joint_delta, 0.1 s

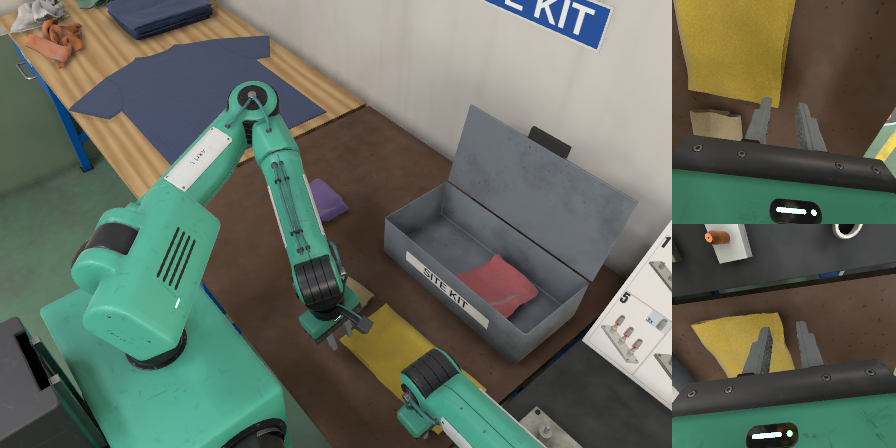R joints 115 58 -122 143 -100 70 -4, 388 -225 45, 16 3 -99, -99 2 -16, 29. L joints 106 19 -107 133 82 -73 24, 377 17 46, 18 -4 -98, -98 0 -18, 29. Torso joints 510. Base. Camera -7 -480 1012, 43 55 -71, 78 -63 -2

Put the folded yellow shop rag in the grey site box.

R509492509485530506450503 L506494509501502492537502 B500500500
